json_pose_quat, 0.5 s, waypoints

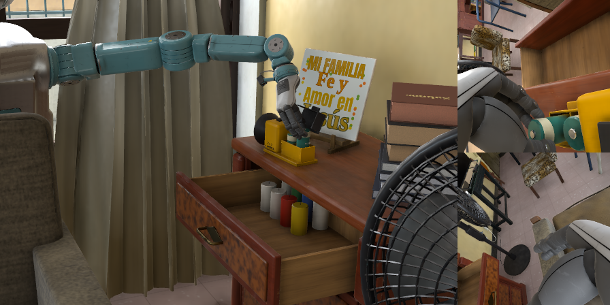R 420 -32 464, 21 91 -35, 83 -36 -42, 96, tips 15 -12 123, 21 106 124, 4 106 125. L 580 705 259, 30 43 -85, -68 72 12, 26, tips 15 -26 124, 21 -66 125, 4 -66 125. Camera 1929 -276 721, -83 47 -30, 49 87 2
{"right": {"position": [0.420, -0.032, 0.464], "rotation": [0.448, -0.744, -0.348, -0.352], "gripper": 0.096, "thumb": [0.015, -0.012, 0.123], "index": [0.021, 0.106, 0.124], "middle": [0.004, 0.106, 0.125]}, "left": {"position": [0.580, 0.705, 0.259], "rotation": [0.223, -0.341, 0.900, 0.152], "gripper": 0.026, "thumb": [0.015, -0.026, 0.124], "index": [0.021, -0.066, 0.125], "middle": [0.004, -0.066, 0.125]}}

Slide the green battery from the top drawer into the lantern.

{"left": {"position": [0.580, 0.704, 0.247], "gripper": 0.011, "thumb": [0.016, -0.042, 0.120], "index": [0.020, -0.056, 0.122], "middle": [0.004, -0.060, 0.123]}}
